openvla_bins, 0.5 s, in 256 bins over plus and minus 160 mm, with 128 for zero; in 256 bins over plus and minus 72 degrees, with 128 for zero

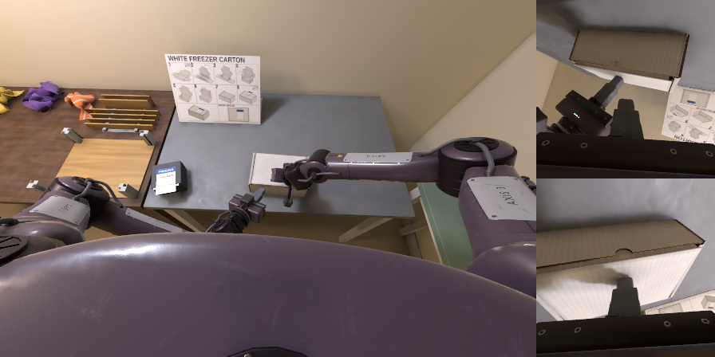R 48 -8 795, -22 -1 98, -97 -9 -22, 0. L -23 48 712, 45 -50 74, -89 -29 35, 0. Base. Camera 808, 0 -45 -89

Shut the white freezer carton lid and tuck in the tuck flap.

128 133 136 128 128 128 0 127 129 127 128 128 128 0 128 128 128
